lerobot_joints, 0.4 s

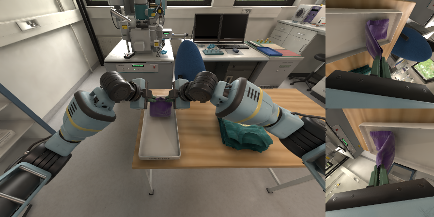R joints 97 29 -69 102 54 -62 -32, 607 -25 167, 54 48 -69, -78 -4 -63, 4. L joints 78 21 -42 105 45 -80 -47, 600 44 172, 54 -47 -70, 78 -3 62, 4. Torso joints 407. Base. Head 0 45. Camera 195 0 515, 71 0 -70, 0 -100 0
{"right_j1.pos": 96.7, "right_j2.pos": 29.3, "right_j3.pos": -69.0, "right_j4.pos": 101.7, "right_j5.pos": 54.0, "right_j6.pos": -62.4, "right_j7.pos": -32.2, "right_grip.pos": 4, "left_j1.pos": 78.0, "left_j2.pos": 20.7, "left_j3.pos": -42.1, "left_j4.pos": 104.5, "left_j5.pos": 44.7, "left_j6.pos": -80.0, "left_j7.pos": -46.8, "left_grip.pos": 3, "t1.pos": 407.1, "forward.pos": 0.0, "left.pos": 0.0, "turn_left.pos": 0.0, "pan.pos": 0.1, "tilt.pos": 44.8}

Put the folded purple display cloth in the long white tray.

{"right_j1.pos": 92.6, "right_j2.pos": 31.3, "right_j3.pos": -70.2, "right_j4.pos": 107.9, "right_j5.pos": 48.7, "right_j6.pos": -62.4, "right_j7.pos": -27.8, "right_grip.pos": 0, "left_j1.pos": 72.6, "left_j2.pos": 22.8, "left_j3.pos": -43.5, "left_j4.pos": 110.9, "left_j5.pos": 41.1, "left_j6.pos": -78.9, "left_j7.pos": -44.1, "left_grip.pos": 5, "t1.pos": 407.1, "forward.pos": 0.1, "left.pos": 0.1, "turn_left.pos": 0.0, "pan.pos": 0.1, "tilt.pos": 44.8}
